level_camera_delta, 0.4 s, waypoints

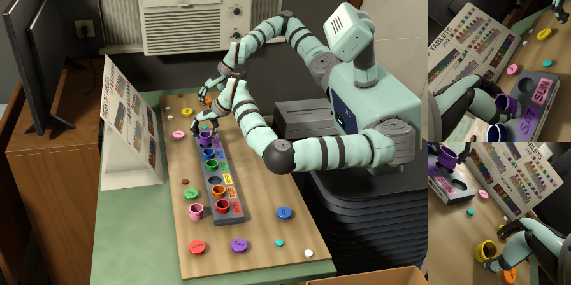R -12 806 1420, 0 100 0, -97 0 -25, 55, tips 12 6 104, 18 73 105, 3 73 105. L -35 796 1177, 0 100 0, 98 0 -18, 31, tips 13 -18 104, 18 -61 105, 3 -62 105. Base. Camera 871, -1 57 82, 100 1 0

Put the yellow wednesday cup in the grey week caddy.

R500500500t500500500i500500500m500500500 L500503500500500500485t502481495i499513497m500508498
